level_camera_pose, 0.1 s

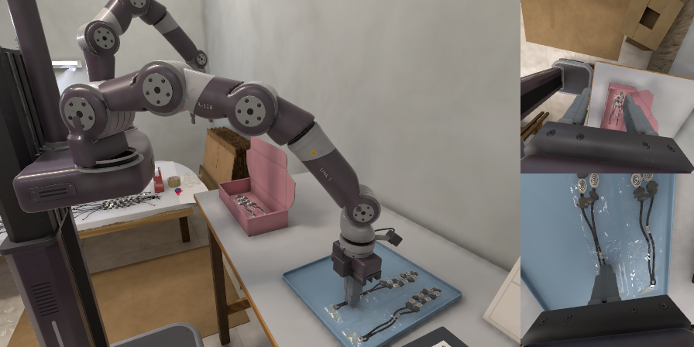R 185 480 515, 0 100 0, 44 0 -90, 0. L -238 190 1173, -1 100 0, 92 1 39, 58. Base. Camera 503, -1 34 94, 100 3 0
R546620379500600500544500410000 L441548543499600500592501539058 B500500500

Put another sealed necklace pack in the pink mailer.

R547617379500600501544501410038
